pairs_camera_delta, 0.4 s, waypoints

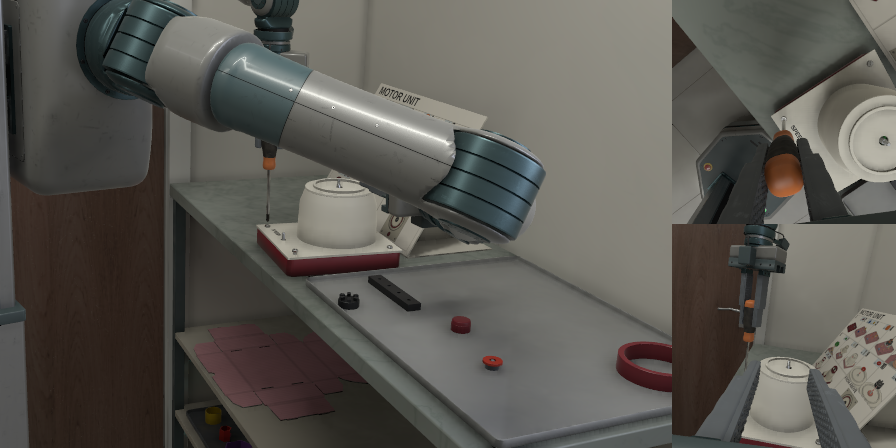R 76 -74 1519, -42 -23 88, 91 -7 42, 50. L -122 -153 1729, -5 96 28, 100 7 -6, 29. Base. Camera 554, 5 -96 -28

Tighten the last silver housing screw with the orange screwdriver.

R: position x=+0 y=+0 z=+0 | L: position x=+11 y=-6 z=-28 rotation rx=+0.2 ry=-4.4 rz=-1.2 grip=-10 | base forward=+0 left=+0 turn_left=+0.0
